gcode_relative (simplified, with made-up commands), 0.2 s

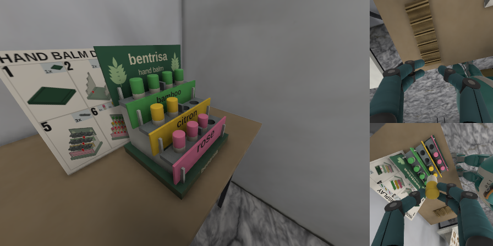R 446 -185 448, 1 12 -99, -99 11 1, 19, tips 0 -19 145, 12 18 146, -12 18 146. L 270 399 341, 0 1 -100, 3 -100 -1, 26, tips 0 22 145, 12 -21 146, -12 -21 147. Base. Head -30 33. Camera 185 -44 292, 73 -42 -55, -50 -87 0

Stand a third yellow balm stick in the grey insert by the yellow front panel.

T1 G91 G1 X8.4 Y-10.5 Z-36.8 A0.2 B0.0 C-20.7 S4.8
T2 G91 G1 X0.0 Y0.0 Z0.0 A0.0 B0.0 C0.0 S26.3
